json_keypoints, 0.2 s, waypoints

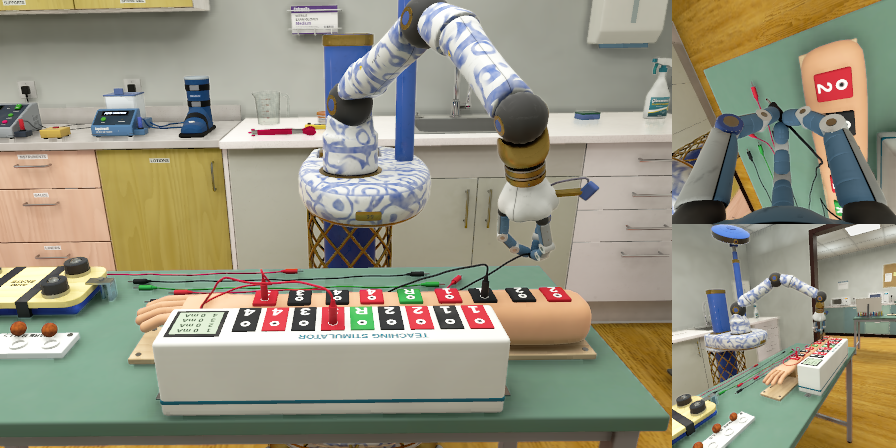R 532 301 943, -23 25 -94, 65 -68 -33, 5, tips 0 -15 146, 8 2 142, -9 2 143. Base. Camera 1356 -24 1297, -94 -1 -34, -1 100 -2
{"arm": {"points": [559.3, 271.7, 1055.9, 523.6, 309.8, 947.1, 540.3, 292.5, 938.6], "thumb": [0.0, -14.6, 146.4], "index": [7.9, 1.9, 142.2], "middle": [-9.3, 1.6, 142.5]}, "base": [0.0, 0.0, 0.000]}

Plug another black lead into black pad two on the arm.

{"arm": {"points": [563.7, 281.9, 1086.1, 543.4, 292.1, 967.8, 561.5, 283.7, 965.7], "thumb": [0.0, -12.4, 145.5], "index": [-4.5, -0.7, 134.6], "middle": [2.6, 0.2, 136.2]}, "base": [0.0, -0.1, 0.000]}
